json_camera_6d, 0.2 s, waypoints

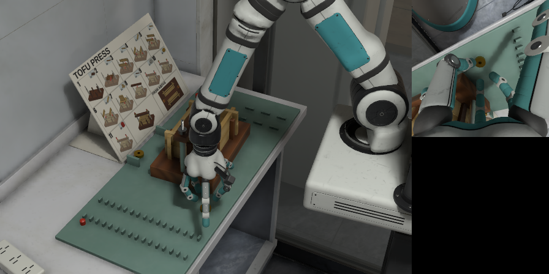R -1 148 1644, 0 79 61, -95 -18 24, 38, tips 0 -27 147, 113 -37 129, 16 22 147, -16 22 147, -113 -37 129. Base. Camera 1960, 0 -79 -61
{"arm": {"position": [-0.001, 0.148, 1.644], "rotation": [-0.297, 0.586, -0.754, -0.955, -0.180, 0.236], "gripper": 0.038, "thumb": [0.000, -0.027, 0.147], "index": [0.113, -0.037, 0.129], "middle": [0.016, 0.022, 0.147], "ring": [-0.016, 0.022, 0.147], "little": [-0.113, -0.037, 0.129]}, "base": [0.000, 0.000, 0.000]}

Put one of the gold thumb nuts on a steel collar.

{"arm": {"position": [-0.002, 0.164, 1.657], "rotation": [-0.300, 0.585, -0.754, -0.954, -0.186, 0.236], "gripper": 0.039, "thumb": [0.000, -0.027, 0.147], "index": [0.112, -0.036, 0.130], "middle": [0.016, 0.022, 0.147], "ring": [-0.016, 0.023, 0.147], "little": [-0.113, -0.037, 0.129]}, "base": [0.000, 0.000, 0.000]}
